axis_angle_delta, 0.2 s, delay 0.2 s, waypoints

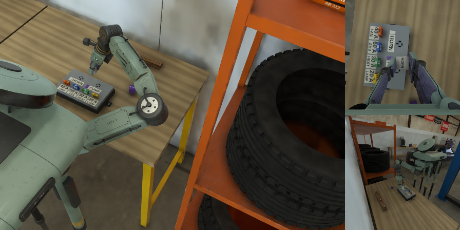R 637 139 129, -5 40 -92, 99 11 0, 27. Base. Camera -201 -571 1234, 57 21 -80, 45 -89 9

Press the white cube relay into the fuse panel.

position: -1.6 5.3 -2.5; rotation: 0.00 0.00 -1.00 4.0; gripper: 0.1
base: 0.0 0.0 0.0
